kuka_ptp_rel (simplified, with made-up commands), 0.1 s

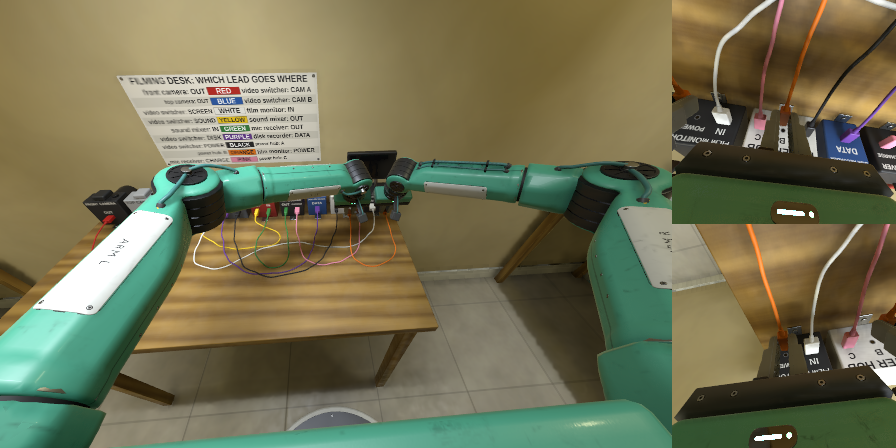R joints 94 38 -108 88 72 -60 58, 739 -223 56, 42 0 -91, 0 100 0, 12. L joints 91 -1 -104 64 -108 68 -108, 738 -96 57, 42 0 -91, 0 100 0, 12. Torso joints 586. Base. Head -4 43. Camera 140 -8 562, 73 -5 -69, -7 -100 0

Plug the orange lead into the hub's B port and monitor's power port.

R: PTP_REL {A1 -0.07, A2 -0.01, A3 -0.01, A4 -0.05, A5 -0.04, A6 0.06, A7 -0.01}
R: GRIP(0.0)
L: PTP_REL {A1 -0.03, A2 -0.01, A3 -0.01, A4 -0.11, A5 0.01, A6 -0.04, A7 -0.09}
L: GRIP(0.0)
